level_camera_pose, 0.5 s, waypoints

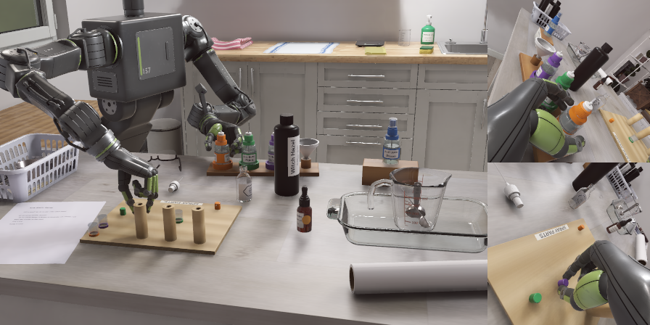R -231 480 1121, 3 99 -14, 97 0 23, 2, tips 15 34 124, 16 58 126, 6 44 69, -10 40 62, -21 40 56. L -70 447 1431, -17 25 -95, -98 0 18, 50, tips 15 -14 124, 23 -80 125, 6 -79 125, -10 -40 65, -21 -39 59. Base. Camera 512, -1 32 95, 100 3 0
R442620530503599486597500523002t500500500i500500500m500500500r500500500l500500500 L482612608483525405402500518050t500500500i500500500m500500500r500500500l500500500 B500500500

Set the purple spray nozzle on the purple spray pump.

R450614538503599486597500522000t500504499i500497499r500500499 L482612609482525405402500518050i500499500
